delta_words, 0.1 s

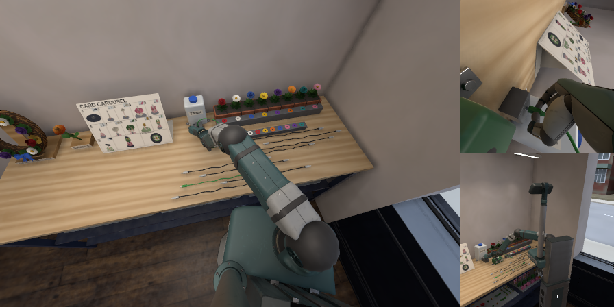R -199 830 684, 12 50 86, -98 -5 17, 1, tips 17 35 106, 18 57 108, 6 45 63. Base. Head 11 60. Camera 890, 0 86 50, 100 0 0

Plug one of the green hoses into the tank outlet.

R right 1 down 12 tipaway 0 close 1t503518489i504482488m500499500 E499499
